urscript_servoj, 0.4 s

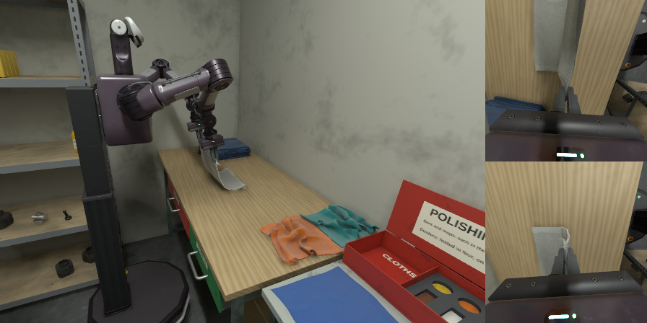R joints 113 19 -122 115 -60 0 93, 429 -56 1005, 18 0 -98, -98 1 -18, 5. L joints 123 42 -127 125 -63 3 77, 429 173 1043, 17 0 -99, -99 0 -17, 4. Torso joints 818. Base. Camera -4 -1195 1441, 43 83 -34, 89 -45 3
servoj([1.9769, 0.3269, -2.1214, 2.0053, -1.0521, 0.0012, 1.6253]) # right
rq_move(244) # right
servoj([2.1493, 0.7375, -2.2189, 2.1753, -1.1038, 0.0466, 1.3485]) # left
rq_move(245) # left
set_torso([0.818])
set_base([0.000, 0.000, 0.0000])

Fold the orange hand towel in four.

servoj([1.9048, 0.3202, -2.1295, 2.0278, -1.0431, -0.0054, 1.6501]) # right
rq_move(255) # right
servoj([2.0871, 0.7430, -2.2355, 2.2125, -1.0926, 0.0299, 1.3724]) # left
rq_move(251) # left
set_base([0.000, 0.000, 0.0003])
